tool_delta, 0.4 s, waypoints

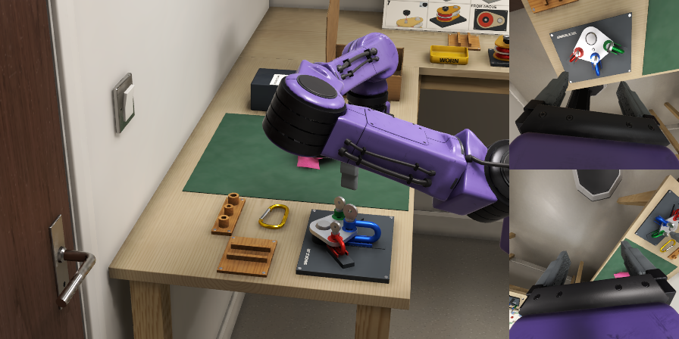R 513 488 1451, 0 100 0, -89 0 -47, 94. L 191 676 1347, 0 100 0, 54 0 84, 90. Camera 839, 0 45 89, 100 0 0

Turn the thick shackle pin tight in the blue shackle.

R499500500 L496500491501499500504
